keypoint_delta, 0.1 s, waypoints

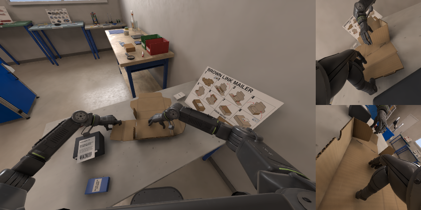R -6 596 364, -3 100 2, -97 -3 24, 81, tips 12 -8 102, 18 90 104, 3 88 106, -10 89 102, -23 88 86. L -260 580 345, 23 97 9, -90 25 -35, 30, tips 13 -9 91, 13 -68 91, 5 -37 62, -8 -34 55, -18 -33 50. Base. Camera 610, 0 73 68, 100 0 0

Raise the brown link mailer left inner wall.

R498510501507498498506504496t500501500i500500500m499503500r500500500l500500500 L512488502516495505486504494t502495498i500499500m500500500r500500498l499500499
